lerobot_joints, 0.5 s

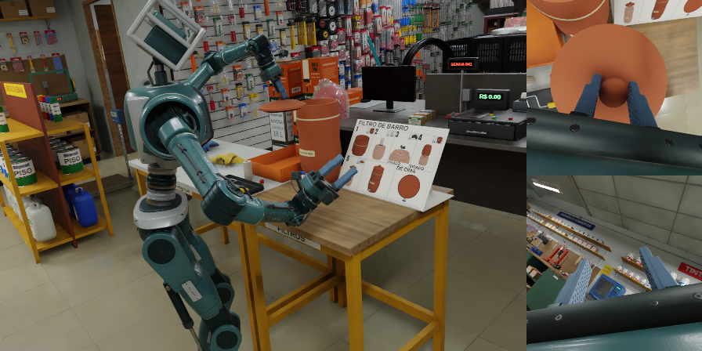R joints 32 59 -72 103 97 85 69, 501 -340 281, 76 -18 62, -64 -38 67, 66. L joints 126 50 -99 110 -81 90 65, 459 210 421, 36 2 -93, 9 -100 2, 35. Torso joints 457. Base. Camera 112 -1410 643, 14 94 -31, 98 -18 -11
{"right_j1.pos": 32.1, "right_j2.pos": 59.3, "right_j3.pos": -71.8, "right_j4.pos": 102.8, "right_j5.pos": 96.7, "right_j6.pos": 84.9, "right_j7.pos": 68.7, "right_grip.pos": 60, "left_j1.pos": 126.0, "left_j2.pos": 50.1, "left_j3.pos": -99.0, "left_j4.pos": 110.1, "left_j5.pos": -80.6, "left_j6.pos": 90.0, "left_j7.pos": 64.6, "left_grip.pos": 32, "t1.pos": 457.1, "forward.pos": 0.0, "left.pos": 0.0, "turn_left.pos": 0.0}

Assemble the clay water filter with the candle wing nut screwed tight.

{"right_j1.pos": 32.0, "right_j2.pos": 59.4, "right_j3.pos": -71.8, "right_j4.pos": 103.0, "right_j5.pos": 96.7, "right_j6.pos": 84.9, "right_j7.pos": 68.7, "right_grip.pos": 60, "left_j1.pos": 123.4, "left_j2.pos": 49.6, "left_j3.pos": -101.4, "left_j4.pos": 86.9, "left_j5.pos": -84.5, "left_j6.pos": 90.4, "left_j7.pos": 47.0, "left_grip.pos": 0, "t1.pos": 456.2, "forward.pos": 0.0, "left.pos": 0.0, "turn_left.pos": 0.0}
